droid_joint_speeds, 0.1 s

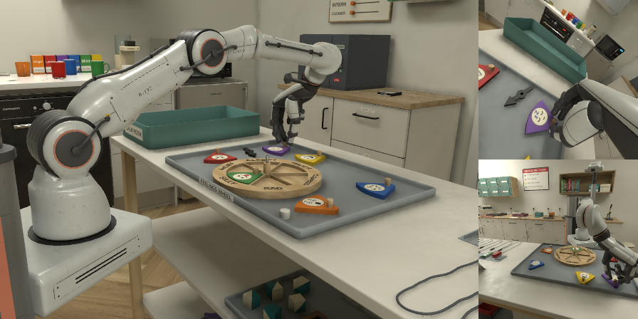R joints 25 56 43 9 95 -118, 769 -187 50, -1 0 -100, 54 84 0, 20, tips 22 46 176, 34 88 178, 9 87 178, -14 57 93, -31 55 85. Torso joints 376. Base. Camera -505 -677 366, 85 44 -28, 46 -89 1

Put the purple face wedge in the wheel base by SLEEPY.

[0.00, 0.02, 0.04, 0.03, -0.06, -0.01, 0.91, 0.001, 0.010, 0.000, 0.000, -0.011, 0.000, 0.000, -0.016, 0.000, 0.000, 0.000, 0.000, 0.000, 0.000, 0.000, 0.000, 0.000, 0.000, 0.00]
